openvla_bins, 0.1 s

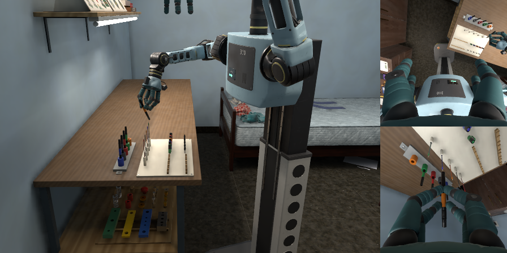R -194 -90 1384, -26 96 -5, 79 18 -59, 0, tips 19 -7 130, 19 7 130, -19 11 132, -19 -11 132. L -38 -356 942, 0 94 35, -32 -33 89, 112, tips 19 66 131, 19 -66 131, -19 -66 131, -19 66 131. Base. Camera 614, 0 -94 -35

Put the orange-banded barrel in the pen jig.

113 130 140 112 110 130 0 128 128 128 128 128 128 128 128 128 128 128 128 128 128 128 128 128 128 255 128 128 128 128 128 128 128 128 128 128 128 128 128 128 128
